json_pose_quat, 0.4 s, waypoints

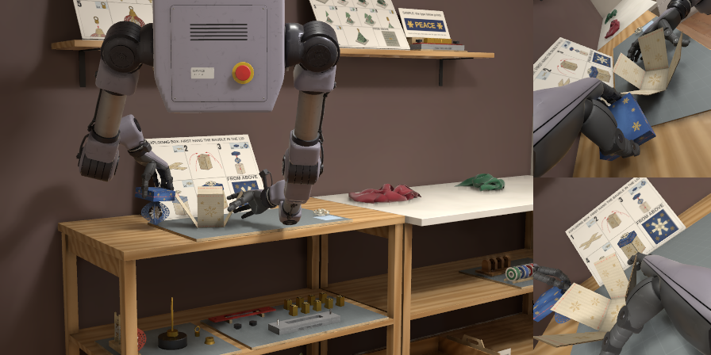R 602 11 67, -4 93 -36, 100 3 -2, 96, tips 15 -37 107, 29 132 105, 5 134 105, -19 133 102, -44 123 85. L 585 225 118, 0 4 -100, -74 68 2, 83, tips 15 -2 125, 25 -101 126, 5 -98 126, -15 -98 122, -38 -94 107. Base. Camera -1779 -70 443, 99 -2 -12, -2 -100 0
{"right": {"position": [0.602, 0.011, 0.067], "rotation": [0.413, -0.579, -0.588, -0.387], "gripper": 0.096, "thumb": [0.015, -0.037, 0.107], "index": [0.029, 0.132, 0.105], "middle": [0.005, 0.134, 0.105], "ring": [-0.019, 0.133, 0.102], "little": [-0.044, 0.123, 0.085]}, "left": {"position": [0.585, 0.225, 0.118], "rotation": [0.010, -0.402, 0.915, 0.017], "gripper": 0.083, "thumb": [0.015, -0.002, 0.125], "index": [0.025, -0.101, 0.126], "middle": [0.005, -0.098, 0.126], "ring": [-0.015, -0.098, 0.122], "little": [-0.038, -0.094, 0.107]}, "base": [0.000, 0.000, 0.000]}

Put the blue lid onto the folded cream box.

{"right": {"position": [0.602, 0.030, 0.067], "rotation": [0.412, -0.579, -0.588, -0.386], "thumb": [0.015, -0.038, 0.106], "ring": [-0.019, 0.133, 0.101], "little": [-0.045, 0.125, 0.082]}, "left": {"position": [0.586, 0.203, 0.118], "rotation": [-0.007, -0.402, 0.915, -0.024], "gripper": 0.068, "thumb": [0.015, -0.026, 0.124], "index": [0.030, -0.093, 0.128], "middle": [0.003, -0.088, 0.126], "ring": [-0.017, -0.092, 0.123]}}
